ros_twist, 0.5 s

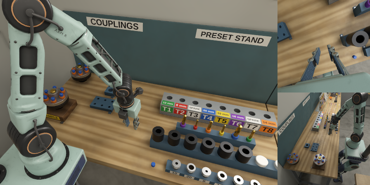R 317 -218 102, 21 -2 -98, -13 -99 -1, 32. Base. Camera -225 -414 797, 72 21 -66, 28 -96 -1

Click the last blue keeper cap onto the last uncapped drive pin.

twist: {linear: {x: -0.148, y: -0.167, z: -0.050}, angular: {x: -0.01, y: 0.01, z: 0.07}}
gripper: {position: 0.032}
cmd_vel: {linear: {x: 0.000, y: 0.000}, angular: {z: 0.000}}
